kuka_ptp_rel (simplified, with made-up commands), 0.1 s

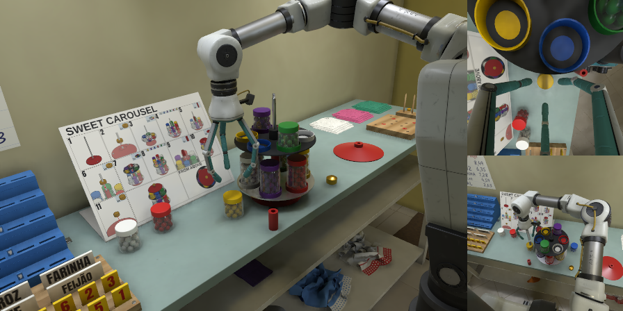R joints 116 5 -111 83 -67 75 98, 496 129 127, 0 0 -100, -89 46 0, 65, tips 0 -39 200, 34 19 199, -34 20 199. Torso joints 286. Base. Camera -123 618 527, 71 -58 -41, -65 -76 -6

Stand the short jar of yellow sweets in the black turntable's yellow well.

PTP_REL {A1 -0.58, A2 -0.18, A3 -0.33, A4 -0.05, A5 -0.46, A6 -0.52, A7 0.16}
GRIP(65.3)
